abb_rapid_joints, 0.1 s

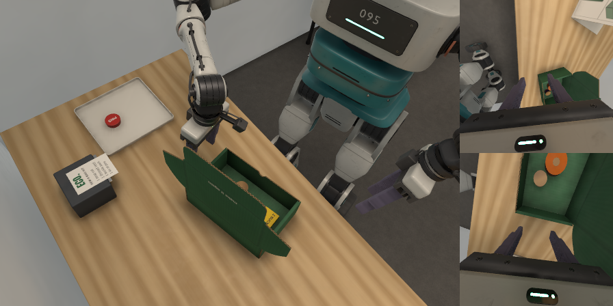R joints 79 31 -81 86 76 -98 -41, 518 -186 113, 1 -12 -99, 100 8 0, 74. L joints 52 68 -40 127 88 -86 -39, 407 227 199, 23 -31 -92, 97 0 24, 60. Torso joints 363. Base. Camera 903 188 947, -43 -31 -85, -64 77 4
T_ROB_R: MoveAbsJ [79.4,31.1,-81.4,85.5,76.2,-97.6,-41.4], vmax, fine, tool0;
T_ROB_R: g_MoveTo 73.7;
T_ROB_L: MoveAbsJ [52.3,67.6,-40.5,127.3,87.6,-86.4,-39.1], vmax, fine, tool0;
T_ROB_L: g_MoveTo 60.1;
Set_torso [363.5];
Set_base [0.0,0.0,0.0];

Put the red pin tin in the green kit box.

T_ROB_R: MoveAbsJ [79.5,38.4,-81.4,85.0,76.3,-95.7,-51.5], vmax, fine, tool0;
T_ROB_R: g_MoveTo 83.7;
T_ROB_L: MoveAbsJ [52.2,67.5,-40.6,127.3,87.4,-86.4,-39.1], vmax, fine, tool0;
Set_torso [364.4];
Set_base [-0.1,0.0,0.0];
